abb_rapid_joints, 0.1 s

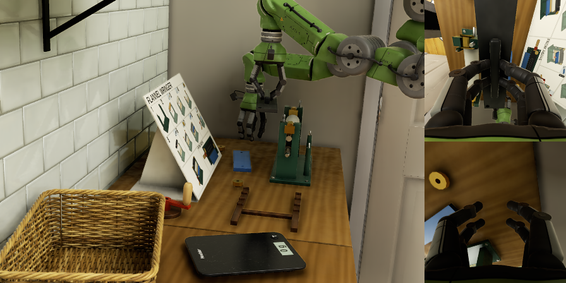R joints 20 15 54 21 145 109 -123, 574 -375 947, 0 0 -100, -36 -93 0, 42, tips 18 -29 146, 18 28 147, -18 29 146, -18 -29 146. L joints -34 17 70 30 110 159 -31, 506 -90 1144, 0 0 -100, 100 9 0, 9, tips 19 12 146, 18 -13 146, -18 -13 146, -18 12 146. Torso joints 838. Base. Camera 371 1549 1442, 17 -95 -26, -98 -19 5
T_ROB_R: MoveAbsJ [19.7,15.4,53.9,20.9,144.9,109.4,-123.5], vmax, fine, tool0;
T_ROB_R: g_MoveTo 41.5;
T_ROB_R: Set_thumb [18.5,-29.1,146.5];
T_ROB_R: Set_index [18.4,28.4,146.7];
T_ROB_R: Set_middle [-18.4,28.7,146.4];
T_ROB_R: Set_ring [-18.4,-28.7,146.5];
T_ROB_L: MoveAbsJ [-34.2,17.4,69.5,30.2,109.7,159.3,-30.9], vmax, fine, tool0;
T_ROB_L: g_MoveTo 9.3;
T_ROB_L: Set_thumb [18.6,11.8,146.1];
T_ROB_L: Set_index [18.4,-13.5,145.9];
T_ROB_L: Set_middle [-18.4,-13.1,145.8];
T_ROB_L: Set_ring [-18.4,12.2,146.0];
Set_torso [837.9];
Set_base [0.0,0.0,0.0];

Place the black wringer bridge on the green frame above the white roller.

T_ROB_R: MoveAbsJ [19.6,15.4,53.9,20.9,144.8,109.4,-123.4], vmax, fine, tool0;
T_ROB_R: g_MoveTo 41.4;
T_ROB_R: Set_index [18.4,28.7,146.7];
T_ROB_R: Set_middle [-18.4,28.0,146.3];
T_ROB_R: Set_ring [-18.4,-29.0,146.5];
T_ROB_L: MoveAbsJ [-36.3,16.7,71.8,28.7,109.3,159.7,-33.2], vmax, fine, tool0;
T_ROB_L: g_MoveTo 0.0;
T_ROB_L: Set_thumb [18.4,-14.8,130.8];
T_ROB_L: Set_index [18.4,21.9,123.1];
T_ROB_L: Set_middle [-18.4,22.9,123.8];
T_ROB_L: Set_ring [-18.4,-24.5,122.2];
